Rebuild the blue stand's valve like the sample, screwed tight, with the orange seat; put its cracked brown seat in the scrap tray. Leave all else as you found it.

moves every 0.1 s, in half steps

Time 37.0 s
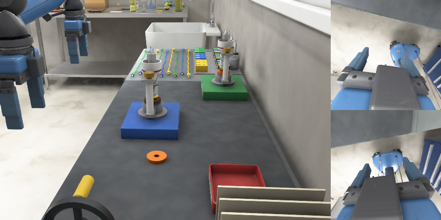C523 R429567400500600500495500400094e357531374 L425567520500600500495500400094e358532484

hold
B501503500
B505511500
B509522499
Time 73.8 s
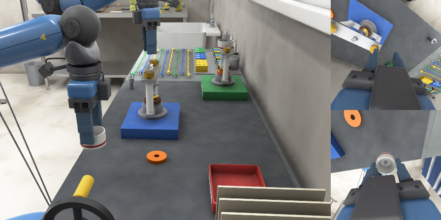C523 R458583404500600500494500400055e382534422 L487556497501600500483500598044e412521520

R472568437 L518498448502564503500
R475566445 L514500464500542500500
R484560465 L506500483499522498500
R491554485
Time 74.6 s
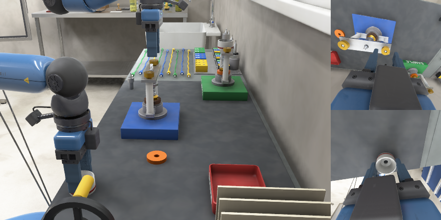C523 R453602394500600500494500400055e378535419 L490556490500600500510500599044e416517516

hold
hold
R500502500500500500517 L502518499
L502536499
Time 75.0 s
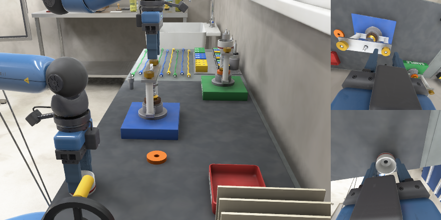C523 R453602394500600500494500400055e378535419 L490559490500600500510500599044e416517516

L500536500
L500524500
L500512500
hold
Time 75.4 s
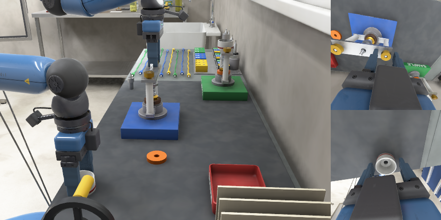C523 R454603394500600500494500400072e378535419 L490564490500600500510500599044e415518516

L498500501
R498498501
hold
hold
L500498500500500500460
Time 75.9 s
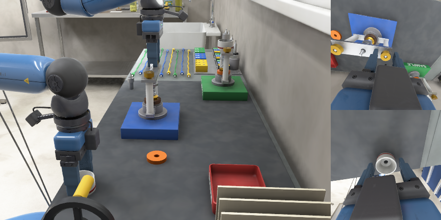C523 R453602394500600500494500400072e378535419 L490564490500600500510500599044e415518516

L500498500500500500460
L500500500500500500460
L500500500500500500466
hold
hold
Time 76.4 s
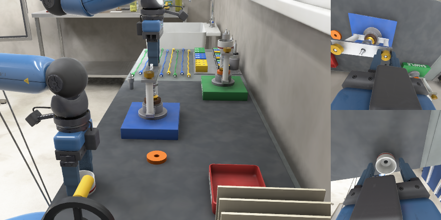C523 R453602394500600500494500400072e378535419 L490564490500600500510500599027e415518516

L498500501500492500500
L500500500500450500500
L500500500498406501500
L500500500498388501500
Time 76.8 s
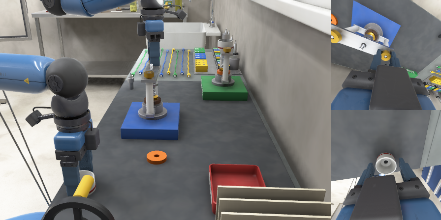C523 R453602394500600500494500400072e378535419 L490564490500600500473500596027e415518516

L500500500500384500500
L500500500500384500500
L500500500500384500500
L500500500500384500500
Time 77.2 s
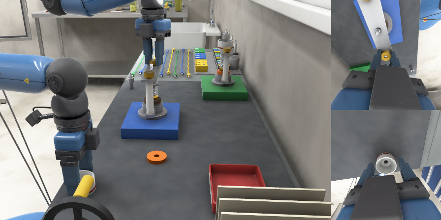C523 R453602394500600500494500400072e378535419 L490564490500600500408500539027e415517516

L500500500500384500500
L500500500500384500500
L500500500499384498500
L502500499499384498500
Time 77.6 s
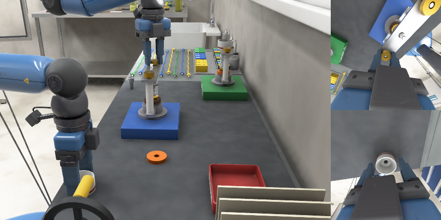C523 R453602394500600500494500400072e378535419 L490564490500600500412500453027e415518516

L502500499500382500500
L502500499500384500500
L502500499500384500500
L502500499500384500500
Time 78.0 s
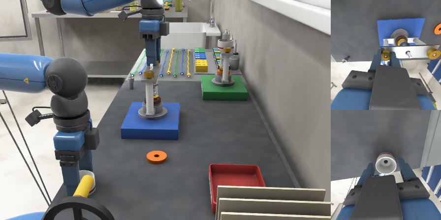C523 R453602394500600500494500400072e378535419 L489563490500600500482500402027e415517516

L502500499500384500500
L502500499500384500500
L503500501500384500500
L501500502500382500500
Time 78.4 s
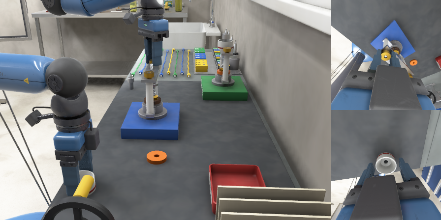C523 R453602394500600500494500400072e378535419 L490563490500600500565500424027e415517516

L501500502500382500500
L501500502500384500500
L501500502500384500500
L501500502500384500500
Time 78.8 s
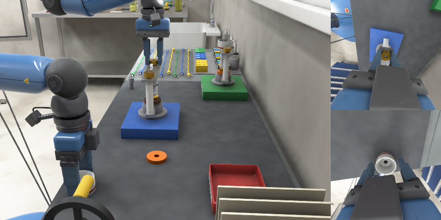C523 R453602394500600500493500400072e378535419 L490563490500600500600500504027e415517516

L500500500500384500500
L500500500500384500500
L500500500500392500500
L500500500500432500500
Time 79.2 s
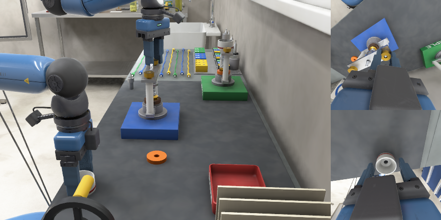C523 R453602394500600500494500400072e378535419 L490563490500600500561500579027e415517516

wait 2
L498500501500500500500
hold
L500500500500500500510
L500500500500500500509
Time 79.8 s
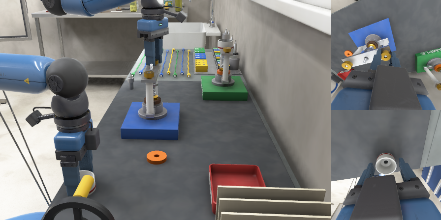C523 R453602394500600500494500400072e378535419 L490563490500600500553500585027e415517516

hold
hold
hold
hold
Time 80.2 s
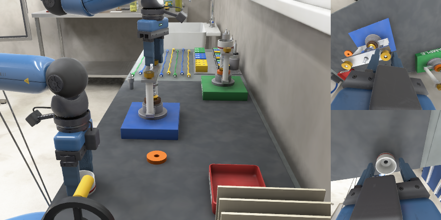C523 R453602394500600500494500400072e378535419 L490563490500600500553500585036e415517516

L498498501500508500500
L498498501500550500500
L500500500500594500500
L500500500500612500500
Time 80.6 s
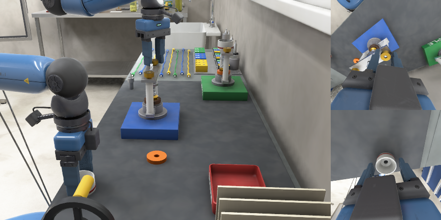C523 R453602394500600500494500400072e378535419 L490563490500600500581500559036e415517516

L500498500500616500500
L500500500500616500500
L500500500500616500500
L498500501500616500500
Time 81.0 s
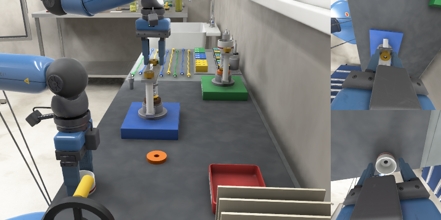C523 R453602394500600500494500400072e378535419 L490563490500600500597500474036e415517516

L498498501500616500500
L500498500500616500500
L500500500500616500500
L500500500500616500500
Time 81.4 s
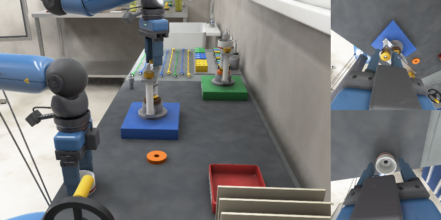C523 R453602394500600500494500400072e378535419 L490563490500600500540500408036e415517516

L500500500500616500500
L500498500500616500500
L500498500500616500500
L500500500500616500500
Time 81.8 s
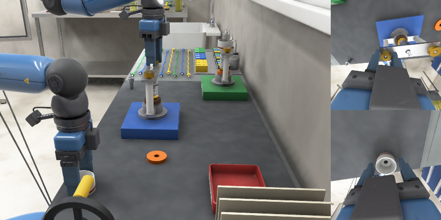C523 R453602394500600500494500400072e378535419 L490563490500600500453500412036e415517516

L498500501500616500500
L497500499500616500500
L499500498500616500500
L500500500500616500500
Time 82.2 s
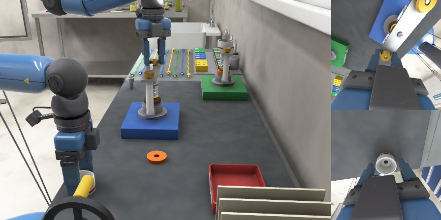C523 R453602394500600500494500400072e378535419 L490563490500600500402500481036e415517516

L500498500500616500500
L500498500499616498500
L500500500499616498500
L498500501502616499500
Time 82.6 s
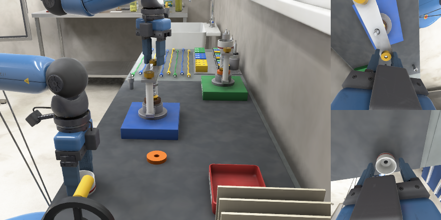C523 R453602394500600500494500400072e378535419 L490563490500600499424500565036e415517516

L498500501502616499500
L500500500500616500500
L500498500500608500500
L500498500500566500500
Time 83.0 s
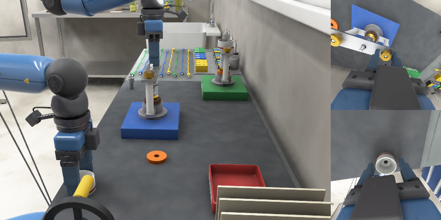C523 R453602394500600500494500400072e378535419 L490563490500600500501500600036e415517516

L500500500500522500500
hold
hold
L498500501500500500486
hold
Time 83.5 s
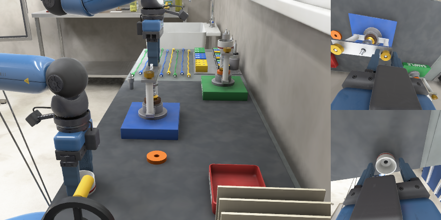C523 R453602394500600500494500400072e378535419 L490563490500600500511500599035e415517516

hold
L500498500
L500498500500492500500
L500498500500450500491
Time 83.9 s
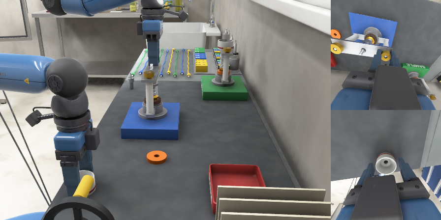C523 R453602394500600500494500400072e378535419 L490563490500600500503500600027e415517516

L500498500500406500500
L500498500500388500500
L500498500500384500500
L500498500500384500500
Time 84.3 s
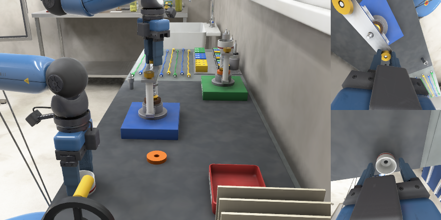C523 R453602394500600500494500400072e378535419 L490563490500600500426500568027e415517516

L500498500500384500500
L500498500500384500500
L500498500500384500500
L500498500500384500500
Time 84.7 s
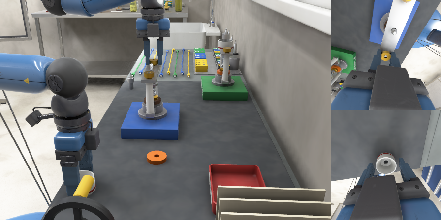C523 R453602394500600500494500400072e378535419 L490563490500600500401500485027e415518516

L500498500500382500500
L500498500500382500500
L502498499500384500500
L502498499500384500500
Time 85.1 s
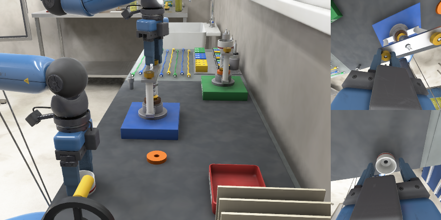C523 R453602394500600500494500400072e378535419 L490563490500600500450500413027e415517516

L502498499500384500500
L502498499500384500500
L502498499500384500500
L500498500500384500500
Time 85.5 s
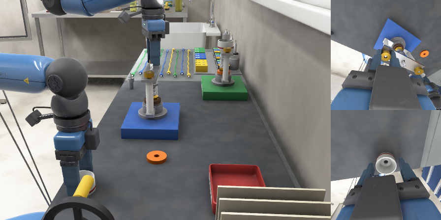C523 R453602394500600500494500400072e378535419 L490563490500600500537500407027e415517516

L500498500500382500500
L500498500500384500500
L500498500500384500500
L500498500500384500500
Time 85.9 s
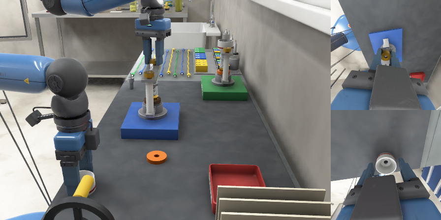C523 R453602394500600500494500400072e378535419 L490563490500600500596500471027e415518516

L500498500500384500500
L500498500500384500500
L500498500500384500500
L500498500500384500500
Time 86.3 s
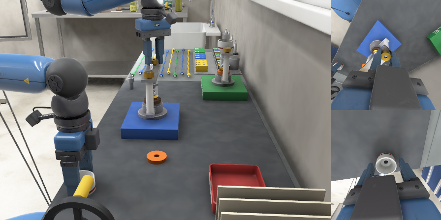C523 R453602394500600500494500400072e378535419 L490563490500600500583500556027e415517516

L500498500500392500500
L500498500500432500500
hold
hold
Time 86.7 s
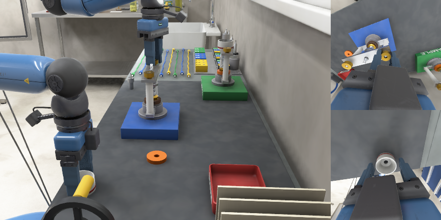C523 R453602394500600500494500400072e378535419 L490563490500600500553500585027e415517516

L500498500500500500500
L500498500500500500510
L500498500500500500509
hold
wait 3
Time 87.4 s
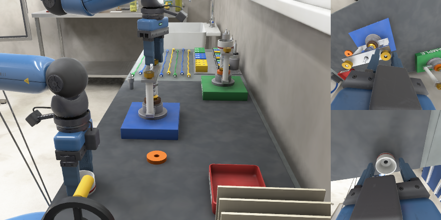C523 R453602394500600500494500400072e378535419 L490563490500600500553500585036e415517516

L498500501500508500500
L498500501500550500500
L500500500500594500500
L500500500500612500500
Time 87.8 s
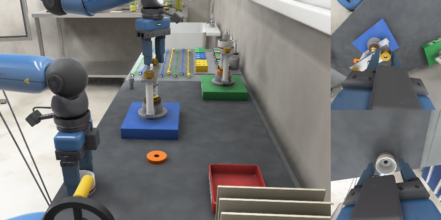C523 R453602394500600500494500400072e378535419 L490563490500600500581500559036e415517516

L500500500500616500500
L498500501500616500500
L498498501500616500500
L500498500500616500500
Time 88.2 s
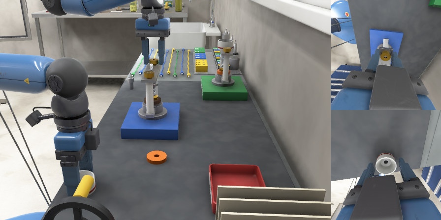C523 R453602394500600500494500400072e378535419 L490563490500600500597500474036e415518516

L500500500500616500500
L499500498500616500500
L499500498500616500500
L500498500500616500500
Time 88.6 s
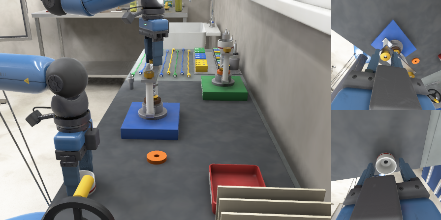C523 R453602394500600500494500400072e378535419 L490563490500600500540500409036e415517516

L498498501500616500500
L498500501500616500500
L500500500500616500500
L500500500500616500500
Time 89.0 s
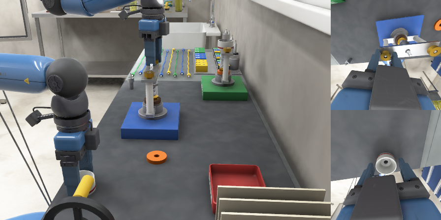C523 R453602394500600500494500400072e378535419 L490563490500600500454500411036e415517516

L500498500500616500500
L500500500500616500500
L500500500500616500500
L498500501500616500500
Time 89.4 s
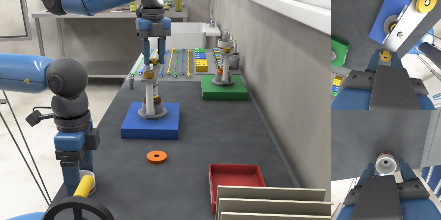C523 R453602394500600500494500400072e378535419 L490563490499600500402499481036e415517516

L498498501499618498500
L500498500499618498500
L500500500502616499500
L500500500502616499500
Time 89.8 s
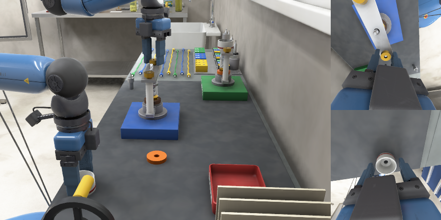C523 R453602394500600500494500400072e378535419 L490563490500600500424500565036e415517516

L500500500500616500500
L500498500500616500500
L500498500500606500500
L500500500500566500500
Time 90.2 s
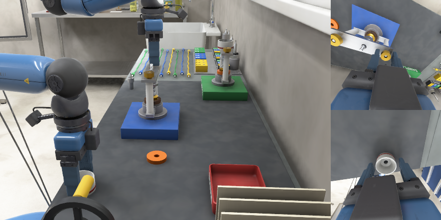C523 R453602394500600500494500400072e378535419 L490563490500600500500500600036e415517516

L498500501500522500500
hold
L500500500500500500500
hold
L500498500500500500486
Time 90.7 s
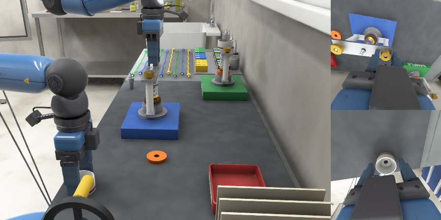C523 R453602394500600500494500400072e378535419 L490563490500600500511500599036e415517516

hold
hold
hold
hold
L500500500500500500492
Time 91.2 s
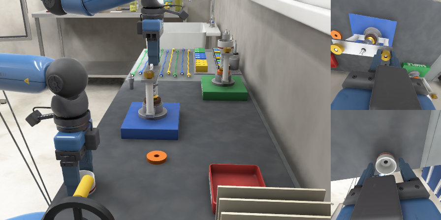C523 R453602394500600500494500400072e378535419 L490563490500600500510500599027e415517516

L500500500500492500500
L500498500500450500500
L500496500500406500500
L500494500500388500500
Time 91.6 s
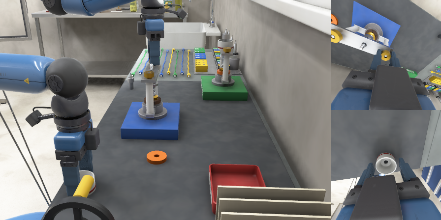C523 R453602394500600500494500400072e378535419 L490563490500600500473500596026e415517516

L499494498500384500500
L499494498500384500500
L499494498500384500500
L499494498500384500500
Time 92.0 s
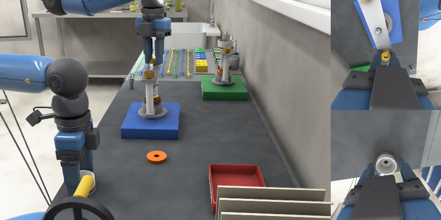C523 R453602394500600500494500400072e378535419 L490563490500600500408500539026e415517516

L499494498500384500500
L499494498500382500500
L499494498500384500500
L502494499500384500500
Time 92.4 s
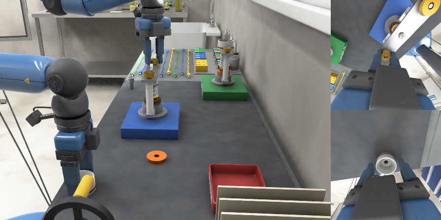C523 R453602394500600500494500400072e378535419 L490563490500600500412500453026e415518516

L502494499500384500500
L502494499499384498500
L502494499499384498500
L502494499500384500500
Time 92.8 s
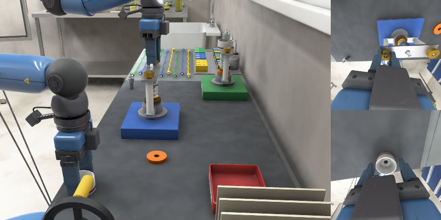C523 R453602394500600500493500400072e378535419 L489563490500600500482500402026e415518516

L502494499500384500500
L502494499500382500500
L502494499500382500500
L502494499500384500500
